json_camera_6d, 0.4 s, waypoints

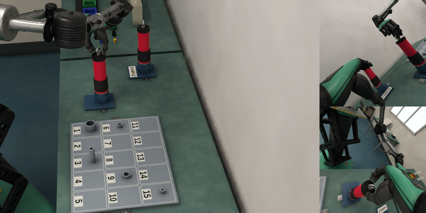R -228 -208 1959, -1 82 57, -86 -29 41, 37, tips 15 21 124, 24 72 125, 7 73 126, -10 40 66, -21 39 60. L -274 -284 2194, 64 75 14, -63 41 67, 96, tips 15 12 123, 21 -106 124, 4 -106 125, -12 -107 122, -28 -104 102. Base. Camera 1184, 0 -82 -58
{"right": {"position": [-0.228, -0.208, 1.959], "rotation": [-0.505, 0.489, -0.711, -0.863, -0.293, 0.411], "gripper": 0.037, "thumb": [0.015, 0.021, 0.124], "index": [0.024, 0.072, 0.125], "middle": [0.007, 0.073, 0.126], "ring": [-0.010, 0.040, 0.066], "little": [-0.021, 0.039, 0.060]}, "left": {"position": [-0.274, -0.284, 2.194], "rotation": [-0.445, 0.516, -0.731, -0.625, 0.405, 0.667], "gripper": 0.096, "thumb": [0.015, 0.012, 0.123], "index": [0.021, -0.106, 0.124], "middle": [0.004, -0.106, 0.125], "ring": [-0.012, -0.107, 0.122], "little": [-0.028, -0.104, 0.102]}, "base": [0.000, 0.000, 0.000]}

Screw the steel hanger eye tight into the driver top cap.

{"right": {"position": [-0.228, -0.207, 1.959], "rotation": [-0.506, 0.489, -0.711, -0.863, -0.293, 0.413], "gripper": 0.008, "thumb": [0.015, 0.037, 0.124], "index": [0.024, 0.057, 0.125], "middle": [0.007, 0.061, 0.126], "ring": [-0.010, 0.040, 0.065], "little": [-0.021, 0.039, 0.060]}, "left": {"position": [-0.274, -0.284, 2.194], "rotation": [-0.445, 0.517, -0.731, -0.625, 0.405, 0.667], "gripper": 0.096, "thumb": [0.015, 0.012, 0.123], "index": [0.021, -0.106, 0.124], "middle": [0.004, -0.106, 0.125], "ring": [-0.012, -0.107, 0.122], "little": [-0.028, -0.104, 0.102]}, "base": [0.000, 0.000, 0.000]}
